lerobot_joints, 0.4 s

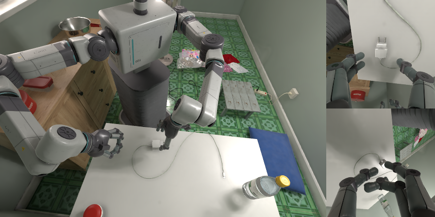R joints 25 97 -22 101 -49 77 66, 467 -390 135, 2 58 -81, -44 74 52, 0, tips 0 -14 140, 12 16 146, -12 -21 107. L joints 102 -11 -98 47 -64 78 19, 530 -236 83, -20 -27 -94, 81 -58 -1, 72, tips 0 45 146, 12 -44 147, -12 -44 147. Torso joints 203. Camera 747 -426 697, -45 39 -80, 63 78 3
{"right_j1.pos": 24.6, "right_j2.pos": 96.8, "right_j3.pos": -22.2, "right_j4.pos": 100.7, "right_j5.pos": -49.1, "right_j6.pos": 76.9, "right_j7.pos": 65.6, "right_grip.pos": 0, "right_thumb_x.pos": 0.0, "right_thumb_y.pos": -13.7, "right_thumb_z.pos": 140.0, "right_index_x.pos": 11.5, "right_index_y.pos": 16.3, "right_index_z.pos": 146.4, "right_middle_x.pos": -11.5, "right_middle_y.pos": -20.8, "right_middle_z.pos": 106.5, "left_j1.pos": 101.7, "left_j2.pos": -11.2, "left_j3.pos": -98.2, "left_j4.pos": 46.6, "left_j5.pos": -64.4, "left_j6.pos": 77.9, "left_j7.pos": 18.9, "left_grip.pos": 57, "left_thumb_x.pos": 0.0, "left_thumb_y.pos": 45.4, "left_thumb_z.pos": 145.9, "left_index_x.pos": 11.5, "left_index_y.pos": -44.1, "left_index_z.pos": 146.7, "left_middle_x.pos": -11.5, "left_middle_y.pos": -44.1, "left_middle_z.pos": 146.7, "t1.pos": 202.7}

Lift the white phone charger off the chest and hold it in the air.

{"right_j1.pos": 24.4, "right_j2.pos": 96.6, "right_j3.pos": -22.6, "right_j4.pos": 100.6, "right_j5.pos": -48.9, "right_j6.pos": 76.7, "right_j7.pos": 64.6, "right_grip.pos": 0, "right_thumb_x.pos": 0.0, "right_thumb_y.pos": -13.7, "right_thumb_z.pos": 140.5, "right_index_x.pos": 11.5, "right_index_y.pos": 16.5, "right_index_z.pos": 146.2, "right_middle_x.pos": -11.5, "right_middle_y.pos": -20.8, "right_middle_z.pos": 106.0, "left_j1.pos": 101.2, "left_j2.pos": -11.5, "left_j3.pos": -98.5, "left_j4.pos": 46.4, "left_j5.pos": -64.6, "left_j6.pos": 77.3, "left_j7.pos": 18.8, "left_grip.pos": 59, "left_thumb_x.pos": 0.0, "left_thumb_y.pos": 45.7, "left_thumb_z.pos": 146.0, "left_index_x.pos": 11.5, "left_index_y.pos": -44.1, "left_index_z.pos": 145.9, "left_middle_x.pos": -11.5, "left_middle_y.pos": -44.1, "left_middle_z.pos": 145.9, "t1.pos": 202.8}
